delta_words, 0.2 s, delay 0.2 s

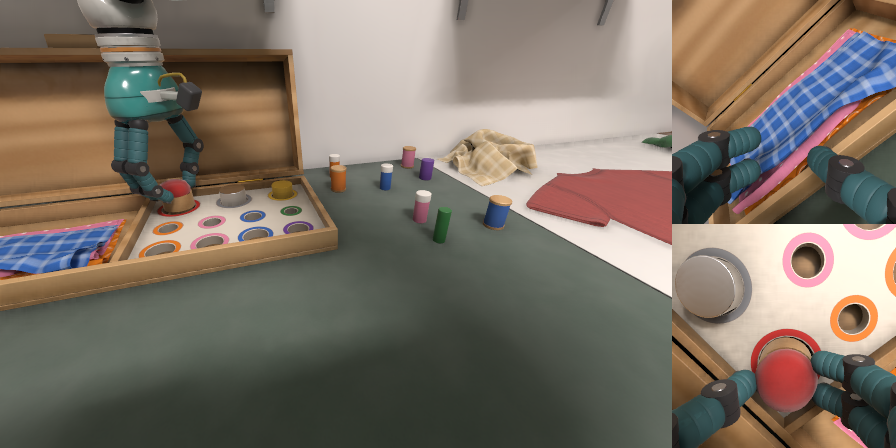R -227 156 382, 1 100 0, -35 1 -94, 34, tips 0 -26 146, 12 25 146, -12 25 146. L -378 126 163, -27 47 84, 77 63 -10, 29, tips 0 24 145, 12 -23 147, -12 -23 147. Base. Head -24 30. Camera 210, 0 50 87, 100 0 0

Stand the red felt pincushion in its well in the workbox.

R down 8 close 15t500507498i500495499m500496499 L right 0 open 1t500500500i500499500m500500500 B500500500
